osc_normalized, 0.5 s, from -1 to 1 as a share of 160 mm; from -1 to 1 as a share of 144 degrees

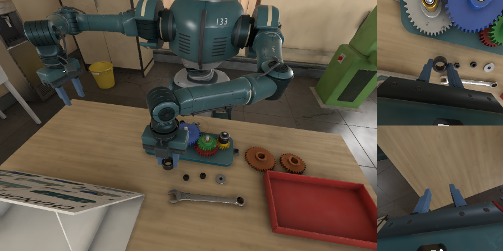R 365 -410 120, -1 0 -100, 97 -25 -1, 46. L 522 -41 54, -1 0 -100, 1 100 0, 35. Base. Camera 822 56 502, -71 -10 -69, -16 99 3

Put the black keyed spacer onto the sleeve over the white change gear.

[0.000, 0.000, 0.000, 0.000, 0.000, 0.000, 0.17, -0.266, -0.098, 0.184, 0.000, 0.000, 0.001, 0.54, 0.000, 0.000, 0.000]
